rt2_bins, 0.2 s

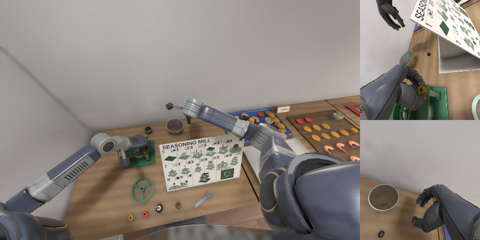R 524 -139 222, 0 0 -100, 93 -37 0, 32, tips 15 23 124, 24 70 125, 6 70 126, -10 40 66, -21 39 60. L 410 137 136, -1 1 -100, -51 86 1, 17, tips 16 -31 124, 24 -63 125, 6 -62 125, -9 -40 61, -20 -39 55. Base. Camera 108 -12 761, 61 -10 -79, -17 -99 0

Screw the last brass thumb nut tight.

0 128 128 128 128 128 128 171 128 128 128 128 128 128 128 128 128 128 128 128 128 128 128 128 128 129 128 128 55 249 128 128 128 128 128 128 128 128 128 128 128 127 128 128 127 128 128 128
